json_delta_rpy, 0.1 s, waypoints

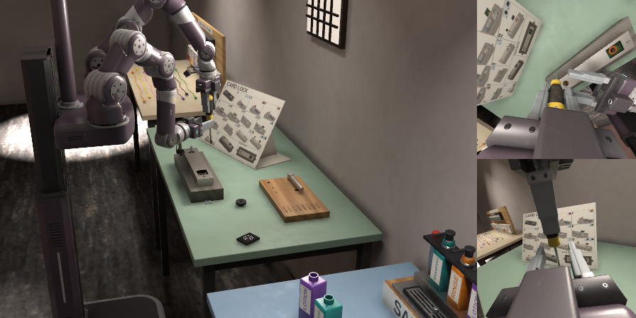R 433 120 213, 77 64 0, 64 -77 1, 46. L 456 140 263, 4 4 -100, -76 -64 -6, 31. Base. Camera 19 -2016 938, 23 90 -38, 97 -25 0

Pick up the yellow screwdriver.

{"right": {"position": {"x": 24.0, "y": -55.3, "z": 0.2}, "rotation": {"roll": 0.3, "pitch": 0.0, "yaw": -6.9}}, "left": {"position": {"x": -0.4, "y": -2.6, "z": 5.9}, "rotation": {"roll": 0.1, "pitch": -0.1, "yaw": 0.0}, "grip": 0.22}, "base": {"forward": -0.3, "left": 0.0, "turn_left": 0.0}}
